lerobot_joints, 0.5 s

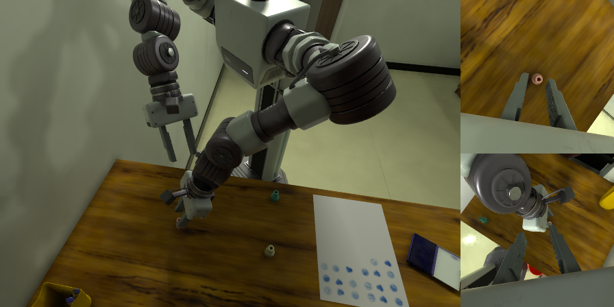R joints 125 -11 -113 86 -29 19 -66, 478 262 226, 13 54 -83, 99 -2 14, 42. L joints -51 131 23 116 -26 -9 126, 542 312 60, 44 -15 -88, -32 -95 1, 32. Torso joints 674. Camera 606 622 671, -39 -52 -76, -82 58 2
{"right_j1.pos": 125.4, "right_j2.pos": -10.6, "right_j3.pos": -113.2, "right_j4.pos": 86.2, "right_j5.pos": -28.7, "right_j6.pos": 18.9, "right_j7.pos": -66.5, "right_grip.pos": 41, "left_j1.pos": -51.2, "left_j2.pos": 131.0, "left_j3.pos": 23.0, "left_j4.pos": 115.8, "left_j5.pos": -25.7, "left_j6.pos": -8.8, "left_j7.pos": 126.3, "left_grip.pos": 31, "t1.pos": 674.4}

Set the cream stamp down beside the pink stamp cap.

{"right_j1.pos": 125.4, "right_j2.pos": -10.5, "right_j3.pos": -113.3, "right_j4.pos": 86.2, "right_j5.pos": -28.7, "right_j6.pos": 19.0, "right_j7.pos": -66.5, "right_grip.pos": 41, "left_j1.pos": -35.8, "left_j2.pos": 119.7, "left_j3.pos": 13.1, "left_j4.pos": 123.6, "left_j5.pos": -38.3, "left_j6.pos": -13.0, "left_j7.pos": 140.3, "left_grip.pos": 31, "t1.pos": 674.4}
